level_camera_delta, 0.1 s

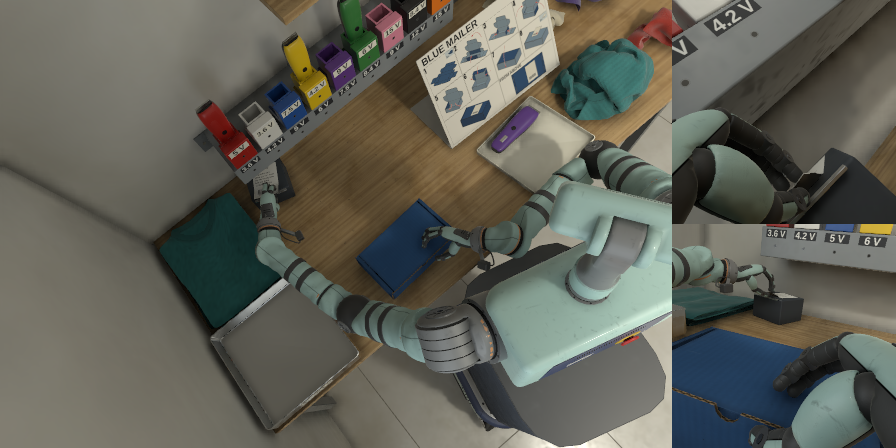R 25 1186 345, -62 72 -31, -64 -23 73, 35, tips 14 21 103, 18 66 105, 4 72 104. L -414 1177 545, -11 71 70, 11 71 -70, 6, tips 13 -32 103, 18 -49 104, 4 -52 104. Base. Camera 1268, -18 92 34, 98 19 0

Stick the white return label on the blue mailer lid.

R500501500500500500499t500501500i500500500m499499500 L500492503500500500497t500497499i500501500m500501500 B500500500
